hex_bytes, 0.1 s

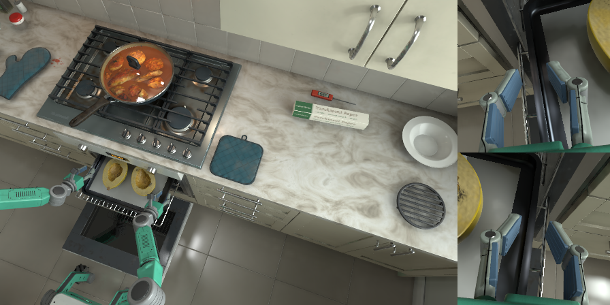R -316 1445 381, 26 57 78, 95 1 -32, 32. L -710 1448 512, 27 57 78, 95 0 -32, 32. Base. Camera 2067, 0 92 39, 100 0 0

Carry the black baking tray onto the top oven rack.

80E8006E280780280B66680C7FB6D47FE805806677800800800
